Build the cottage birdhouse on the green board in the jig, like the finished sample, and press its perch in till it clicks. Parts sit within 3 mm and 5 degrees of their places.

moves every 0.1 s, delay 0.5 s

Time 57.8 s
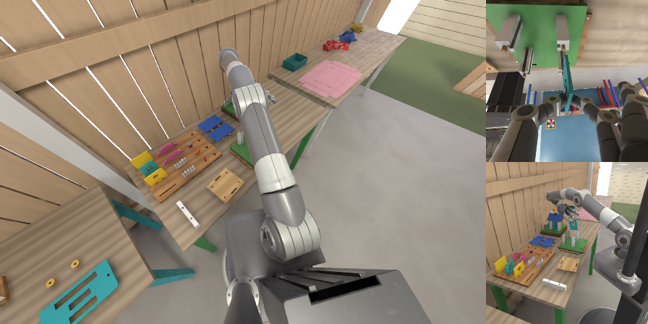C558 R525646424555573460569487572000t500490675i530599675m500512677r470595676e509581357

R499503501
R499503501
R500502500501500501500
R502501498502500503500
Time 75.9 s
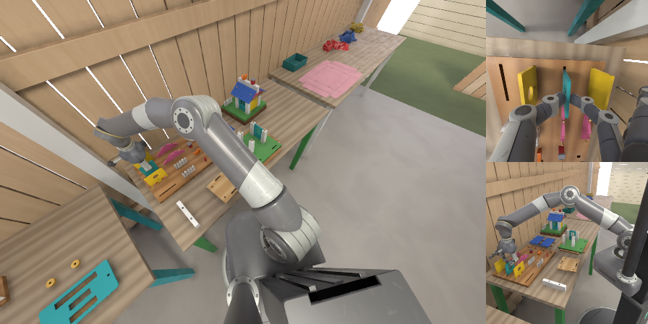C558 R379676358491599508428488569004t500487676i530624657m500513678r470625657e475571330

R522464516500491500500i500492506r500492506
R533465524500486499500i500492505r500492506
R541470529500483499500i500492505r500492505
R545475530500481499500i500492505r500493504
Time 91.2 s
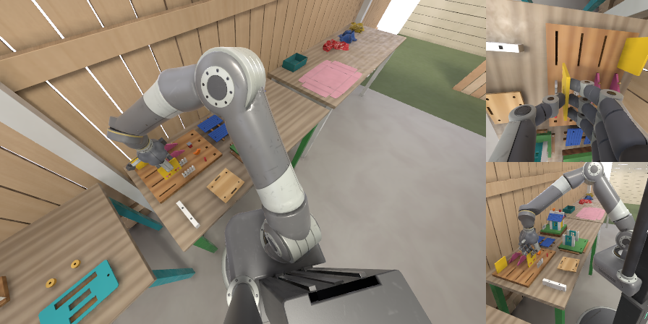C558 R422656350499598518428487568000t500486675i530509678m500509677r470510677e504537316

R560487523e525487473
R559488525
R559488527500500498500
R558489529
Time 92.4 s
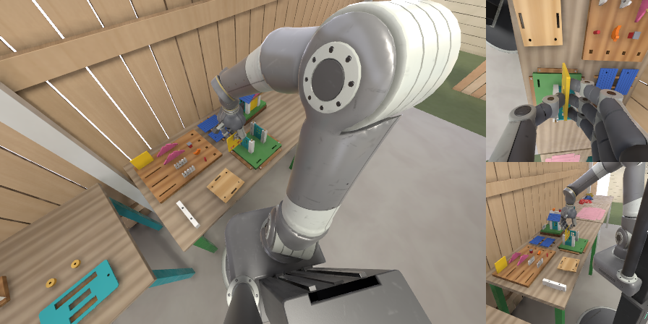C557 R499639383502598520428487568000t500486675i530509678m500509678r470510677e536521293

R515514514
R505514506
R500510501
R499506499
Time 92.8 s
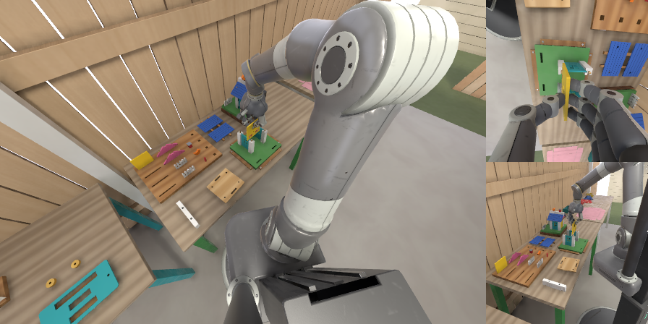C558 R520638399503598520428488568000t500486675i530509678m500509678r470510677e542524301

R500504499
hold
R500501500
hold
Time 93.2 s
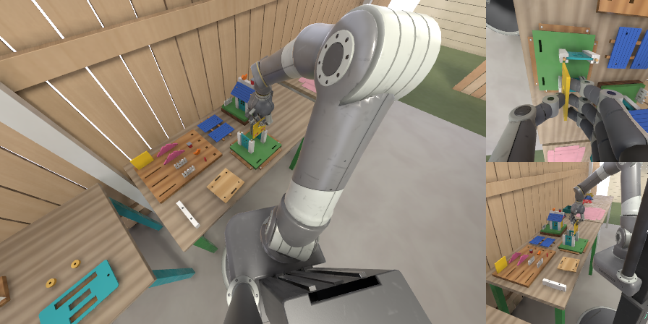C558 R525644403503598521428488569000t500486675i530509678m500509678r470510677e544526306

hold
hold
hold
hold
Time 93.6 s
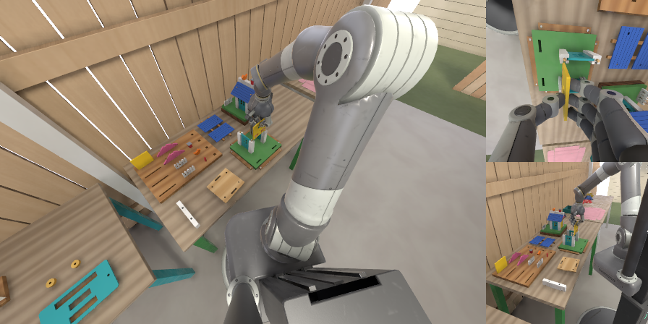C558 R525645403504598521428488569000t500486675i530509678m500509678r470510677e544526307

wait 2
R499501501
R499503502500501500500
R499504502
hold
R500502500
R500502499
R499503499
R499502498
R500502499499500501500
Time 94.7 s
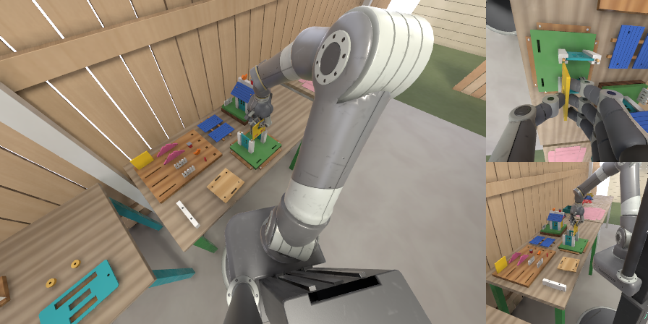C558 R524646404504598521429488569000t500486675i530509678m500509678r470510677e544527308

R501502501498500502500
R502502502498500502500e508503505
R502502502
R502501502499500502500
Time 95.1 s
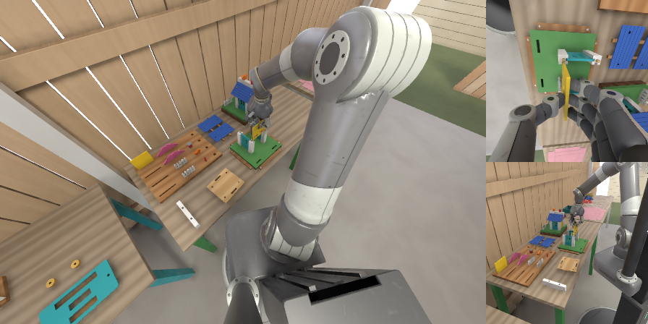C558 R524647404504598521429488569000t500486675i530509678m500509678r470510677e544527308

R502502502
R502502502499500501500
hold
hold
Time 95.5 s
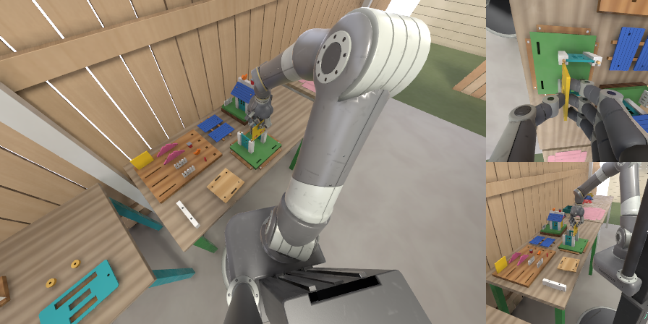C558 R524648404502598519429488569000t500486675i530509678m500509678r470510677e547528310

hold
R500506499
R500513500
R500524500
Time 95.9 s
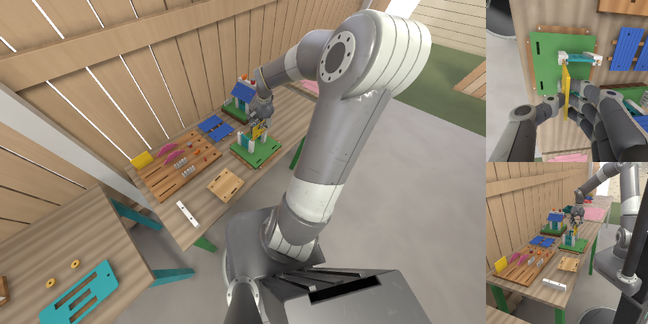C558 R525649405500598517429488570000t500486675i530509678m500509678r470510677e548529312

R500532500
R499535500
R500534500
R500527500
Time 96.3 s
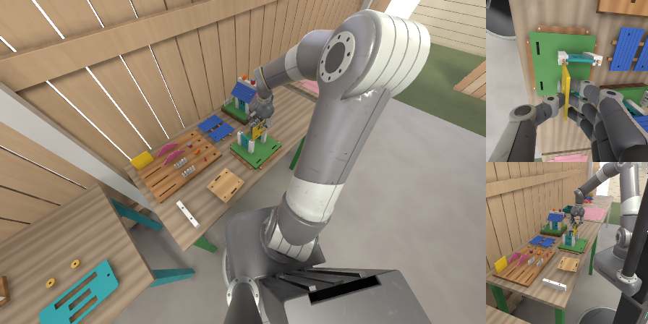C558 R525651404500599517429488570000t500486675i530509678m500509678r470510677e548529313

R500519500
R500511499
R500505500
R500502500
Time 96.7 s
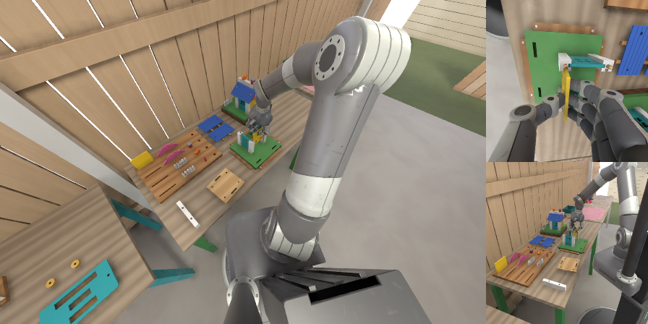C558 R525665404500599517429488570000t500486675i530509678m500509678r470510677e549534321

hold
hold
Rt500513494i500492497m500493497r500492497
R500501499t500499500i500499500m500499500r500499500
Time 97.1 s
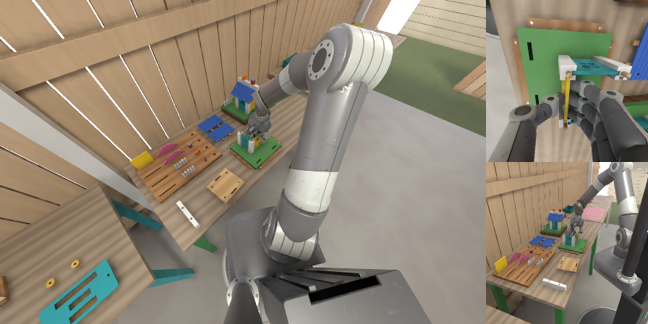C558 R525672404500598517429488569000t500486675i530509678m500509678r470510677e548536324

Rt500499500i500501500m500501500r500501500
R500501500t500498500i500503500m500503500r500503500
Rt500497500i500504500m500504500r500504500
Rt500493500i500510500m500509500r500509500
Rt500493500
Rt500496500i500506500
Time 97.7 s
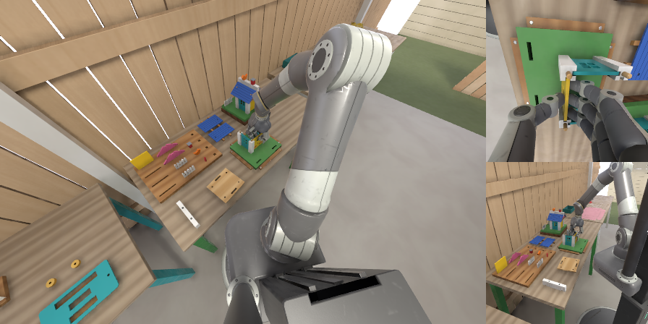C558 R525672405500598518429487569003t500484675i530510678m500510678r470511678e548536325

hold
Rt500500501
R500499500
hold
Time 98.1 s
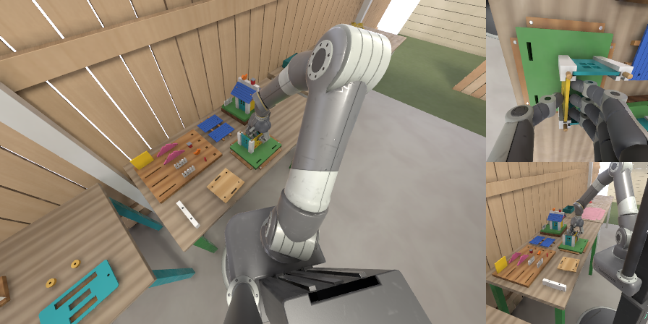C558 R525673405500598517429488570016t500479675i530518678m500518678r470518678e548536325

R500495500
R500488500
R496481499t500498500i500502500m500502500r500502500
R489475497
R474475495499500501500r500501500
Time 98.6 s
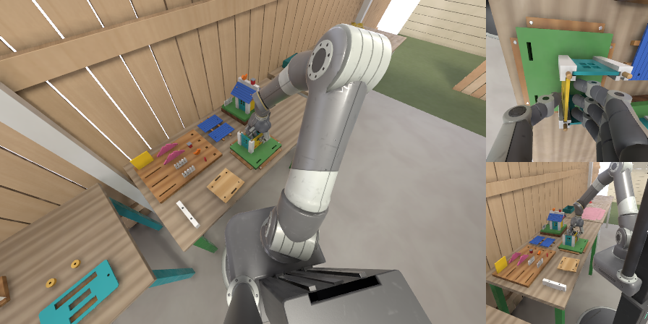C558 R525672405500598517429488570020t500477676i530520678m500520678r470520678e548536325

R457478492498500502500
R445483489498499501500
R439487488498499501500
R438490487498500502500e483502505
